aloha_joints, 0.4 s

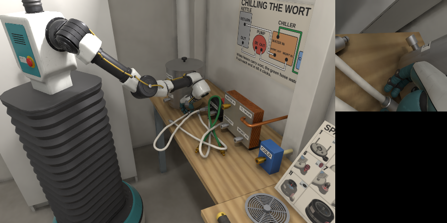R joints 30 29 53 66 -81 -107, 495 -381 17, 23 0 -97, 15 99 4, 27, tips 15 26 124, 24 69 126, 6 68 126, -10 40 66, -21 39 60. Torso joints 405. Base. Camera -525 -976 726, 70 51 -51, 56 -83 -5
[0.519, 0.501, 0.921, 1.146, -1.422, -1.876, 0.28, 0.015, 0.026, 0.124, 0.024, 0.069, 0.126, 0.006, 0.068, 0.126, -0.010, 0.040, 0.066, -0.021, 0.039, 0.060, 0.405, 0.000, 0.000, 0.000]

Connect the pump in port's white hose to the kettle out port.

[0.572, 0.496, 0.833, 1.136, -1.433, -1.948, 0.28, 0.015, 0.026, 0.124, 0.024, 0.069, 0.126, 0.006, 0.067, 0.126, -0.010, 0.040, 0.066, -0.021, 0.039, 0.059, 0.405, 0.000, 0.000, 0.000]
